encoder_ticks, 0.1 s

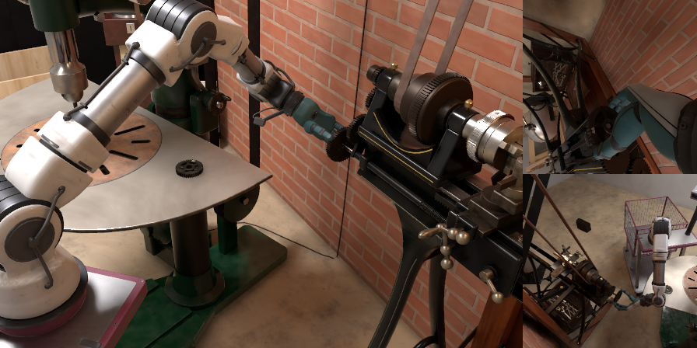R joints 29 54 13 81 -86 76 7, 802 -546 945, -69 -72 0, 55 -53 -65, 78, tips 15 -1 125, 21 92 126, 4 92 125, -12 87 122. Camera -241 -648 1568, 80 22 -56, 27 -96 0
2382,2659,2199,2965,1069,2917,2127,78,15,-1,125,21,92,126,4,92,125,-12,87,122

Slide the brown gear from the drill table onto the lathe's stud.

2386,2657,2197,2971,1067,2912,2130,63,13,29,124,20,72,126,4,81,124,-12,85,122
